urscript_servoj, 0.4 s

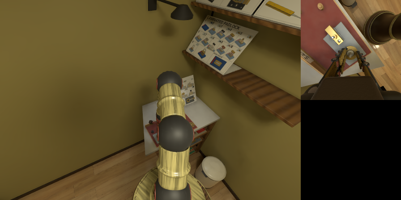R joints 51 33 41 91 0 14 99, 345 -382 59, 0 0 -100, -50 87 0, 37. Torso joints 410. Base. Camera 28 123 1084, 45 -54 -71, -77 -64 0
servoj([0.8841, 0.5777, 0.7208, 1.5947, 0.0069, 0.2452, 1.7290])
rq_move(184)
set_torso([0.410])
set_base([0.000, 0.000, 0.0000])

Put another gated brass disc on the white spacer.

servoj([0.8979, 0.5347, 0.7059, 1.6190, 0.0061, 0.2799, 1.7162])
rq_move(122)
set_base([0.000, 0.000, 0.0001])
